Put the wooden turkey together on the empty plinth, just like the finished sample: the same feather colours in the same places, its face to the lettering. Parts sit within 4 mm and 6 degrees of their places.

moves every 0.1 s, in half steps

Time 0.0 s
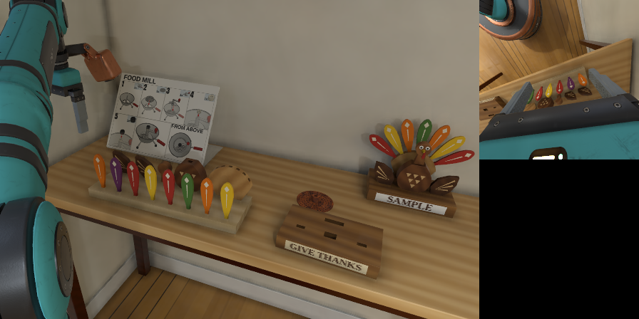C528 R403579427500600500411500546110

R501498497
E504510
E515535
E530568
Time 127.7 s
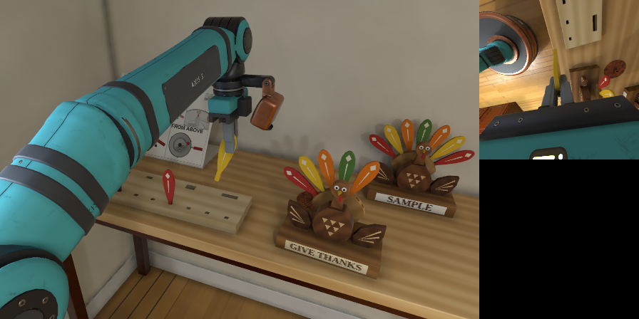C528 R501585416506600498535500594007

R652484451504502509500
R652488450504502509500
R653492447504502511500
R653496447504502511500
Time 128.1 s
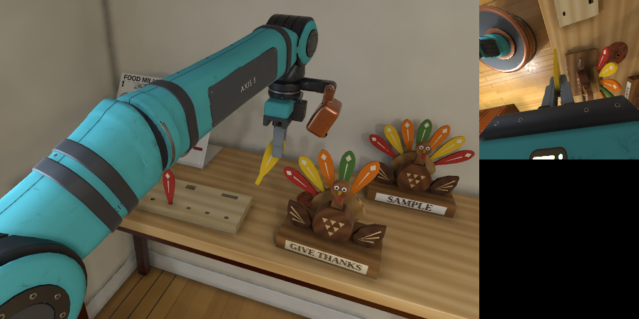C528 R526583408500600500536500593007

R652500449504502511500
R652502449504502511500
R651506453504502511500
R653510456504502511500
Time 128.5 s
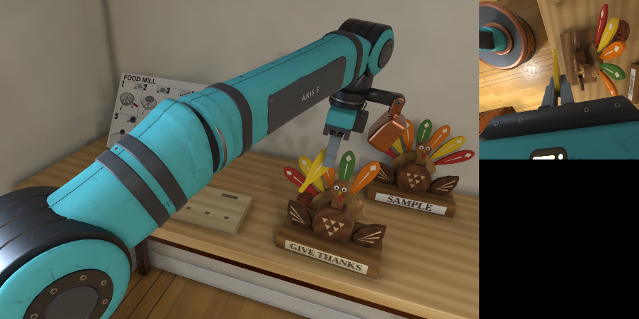C528 R552583400492600503537500593007

R654514466505502513500
R654518476505502513500
R651522494506502515500
R643528516506502515500
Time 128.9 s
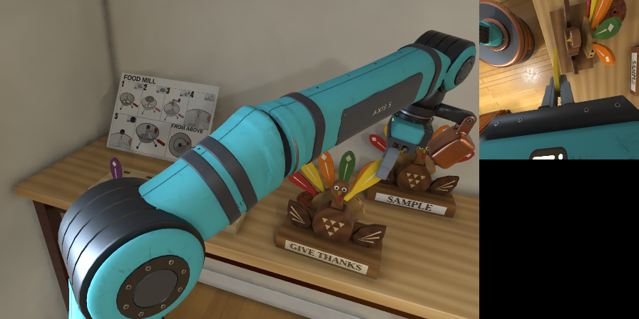C528 R577586396484599507538500592007

R626532547507502517500
R605538575507502517500
R570546594506502515500
R537552597505502511500
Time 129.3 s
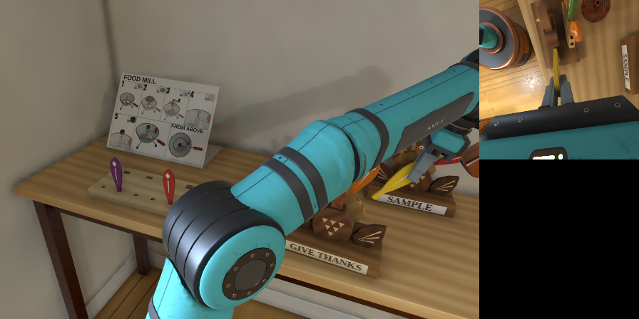C528 R597592406475596510539500592007

R505552578505502507500
R486544554
R484530529
hold
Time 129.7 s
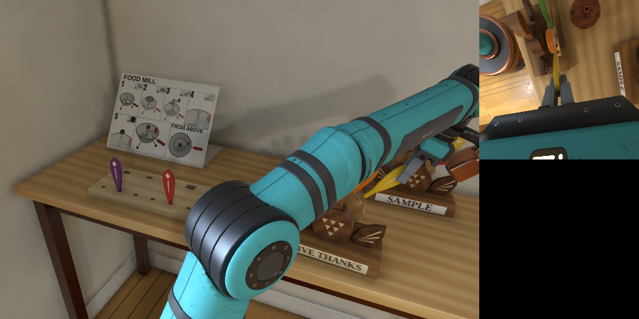C528 R597600417472595513540500592007

R495504502500500500500
hold
hold
hold
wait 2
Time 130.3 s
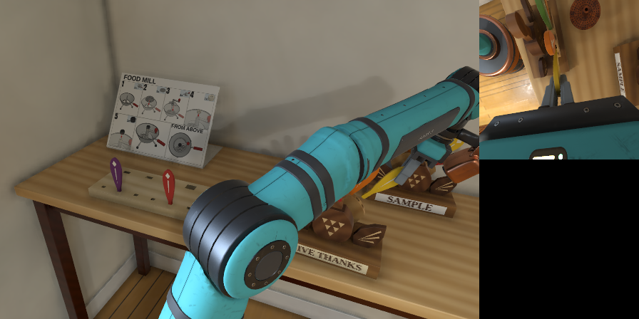C528 R597601417472595512540500592007

R496496500
R494496501
hold
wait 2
R492504501500502500500
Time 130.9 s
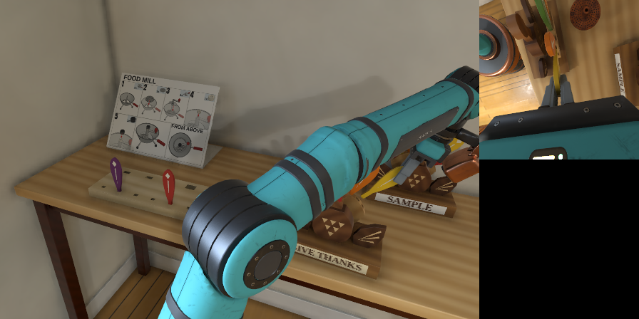C528 R596601417472595512540500592007

R486510504499502503500
R483516505
R483516506
R486512504
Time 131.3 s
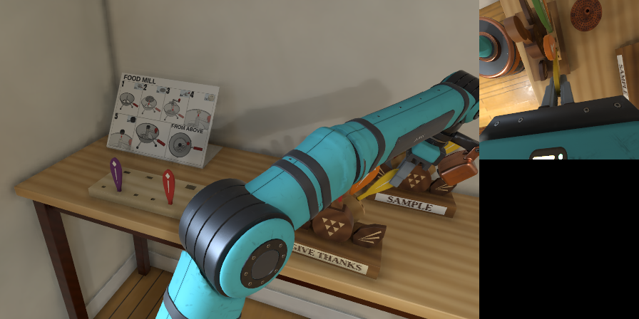C528 R594604418471595512541501591007

hold
hold
hold
hold
R492506501
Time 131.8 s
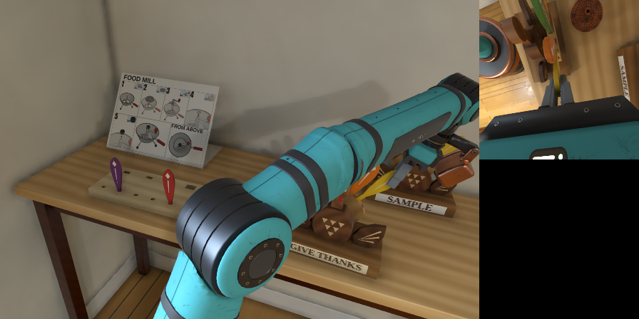C528 R594605419471595512541501591007

R486514504
R481518506
R481516506
R486510504
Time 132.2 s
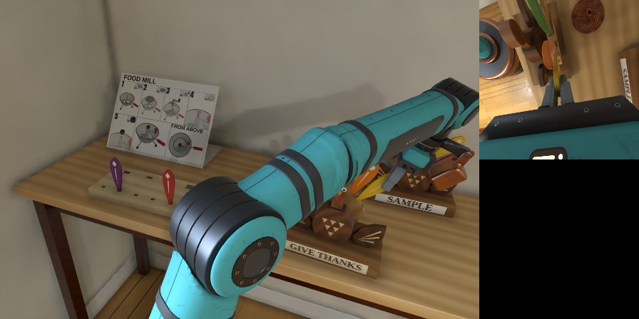C528 R591608420471595512541501591007

hold
hold
hold
hold
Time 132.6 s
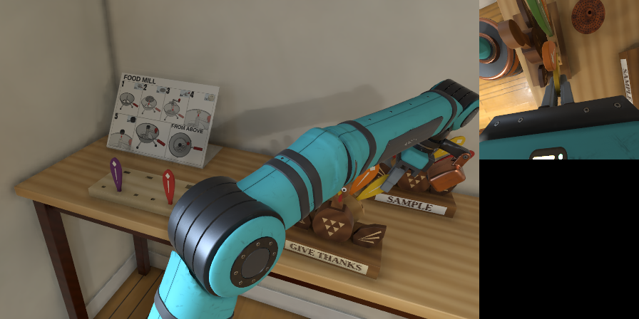C528 R591608420471595512541501591007

hold
hold
hold
R497500499499500498523
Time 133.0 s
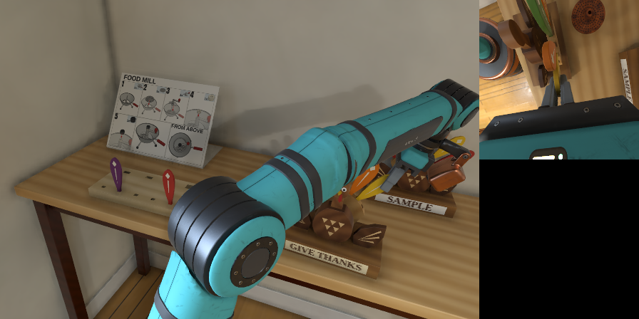C528 R591608420471595512541501591021

hold
hold
R497496499500500500500
R499494498
R508482494
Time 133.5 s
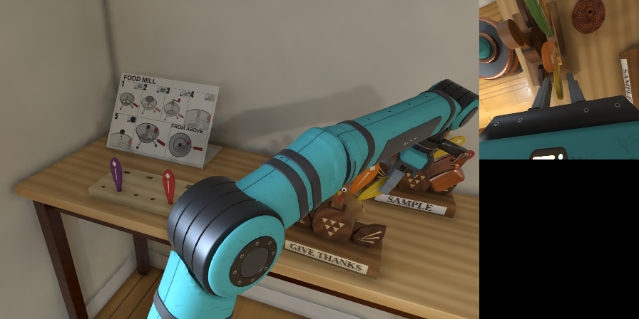C528 R591608420472595512541501591030

R521468488
R528450485
R527438486499500498500
R502418495497498493500
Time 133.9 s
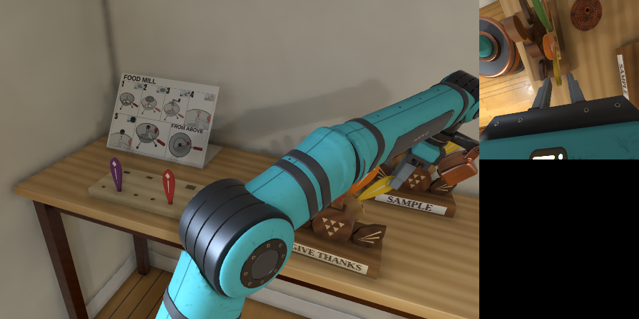C528 R595602418472595512541501591030

R472404506493498485500
R432398519490498478500
R401402529489498474500
R377418532489498470500
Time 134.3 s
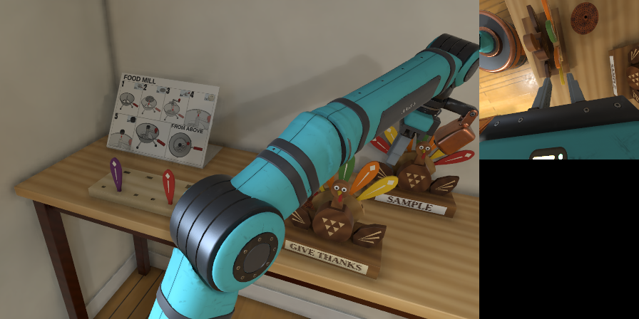C528 R587587420482598507540501592030

R361436532489496470500
R350460532489496470500
R345476530487496471500
R342492527488498472500
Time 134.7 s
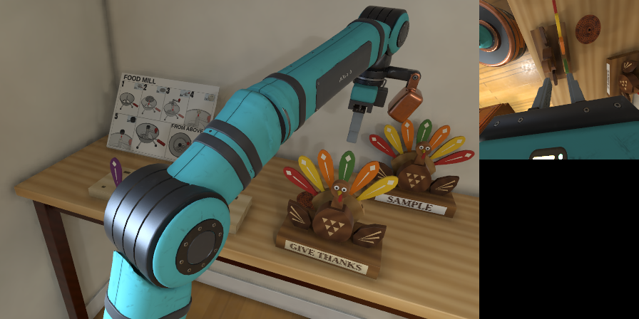C528 R564579426499600500538501592030

R342502527488498472500
R341512524489498474500
R343518524491496473500
R344520525491496473500
